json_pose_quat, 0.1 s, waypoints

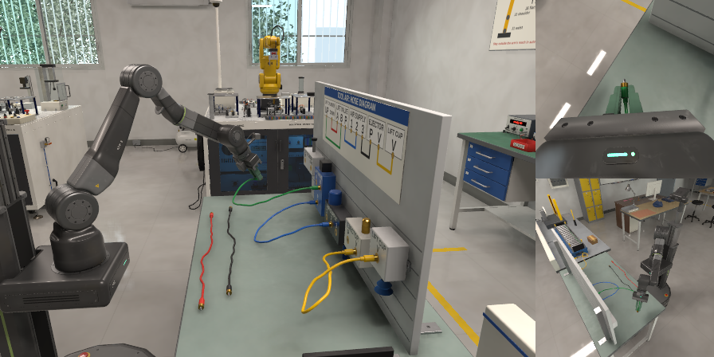R 635 373 112, 45 33 -83, 59 -81 0, 12. Base. Camera 542 -1084 570, 9 95 -31, 100 -9 0
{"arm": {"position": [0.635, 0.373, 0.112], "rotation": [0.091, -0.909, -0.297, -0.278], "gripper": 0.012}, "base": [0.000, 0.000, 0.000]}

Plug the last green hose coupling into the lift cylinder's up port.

{"arm": {"position": [0.665, 0.371, 0.147], "rotation": [0.051, -0.930, -0.151, -0.332], "gripper": 0.000}, "base": [-0.001, 0.000, 0.001]}
